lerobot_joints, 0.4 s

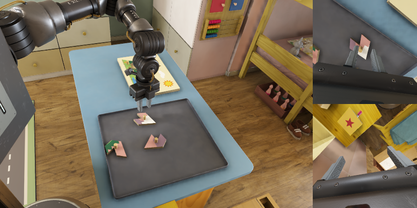R joints -13 136 20 112 -71 41 133, 416 -457 382, 0 0 -100, 0 100 0, 110. L joints 96 62 -113 118 -73 -7 97, 424 411 71, 0 0 -100, 74 68 1, 32. Torso joints 736. Base. Camera 493 -246 731, -2 72 -70, 99 9 6
{"right_j1.pos": -12.9, "right_j2.pos": 135.7, "right_j3.pos": 20.2, "right_j4.pos": 112.3, "right_j5.pos": -71.1, "right_j6.pos": 40.6, "right_j7.pos": 133.2, "right_grip.pos": 100, "left_j1.pos": 95.7, "left_j2.pos": 62.2, "left_j3.pos": -113.0, "left_j4.pos": 117.9, "left_j5.pos": -72.6, "left_j6.pos": -6.6, "left_j7.pos": 96.8, "left_grip.pos": 30, "t1.pos": 736.3, "forward.pos": 0.0, "left.pos": 0.0, "turn_left.pos": 0.0}

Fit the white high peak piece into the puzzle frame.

{"right_j1.pos": -12.9, "right_j2.pos": 135.7, "right_j3.pos": 20.2, "right_j4.pos": 112.2, "right_j5.pos": -71.1, "right_j6.pos": 40.7, "right_j7.pos": 133.1, "right_grip.pos": 100, "left_j1.pos": 94.3, "left_j2.pos": 59.0, "left_j3.pos": -114.0, "left_j4.pos": 117.7, "left_j5.pos": -70.4, "left_j6.pos": -7.9, "left_j7.pos": 99.4, "left_grip.pos": 30, "t1.pos": 735.9, "forward.pos": 0.0, "left.pos": 0.0, "turn_left.pos": 0.0}
